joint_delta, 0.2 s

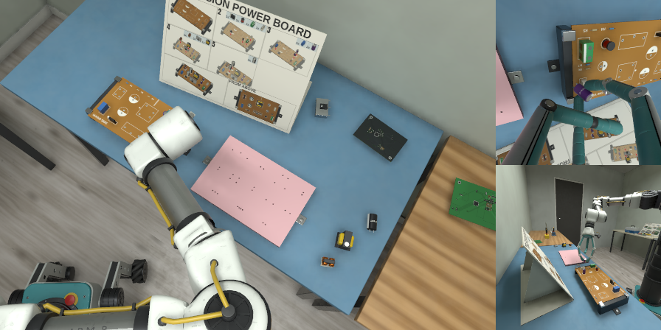R joints 62 94 -85 124 68 -44 15, 492 -454 87, 41 14 -90, 82 36 44, 42, tips 0 54 154, 16 8 201, -9 6 200. Torso joints 351. Base. Camera 74 -605 983, 34 -3 -94, -2 -100 3

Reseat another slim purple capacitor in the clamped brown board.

R469520426535231634777486t500500500i495498498m505500499 B500500500
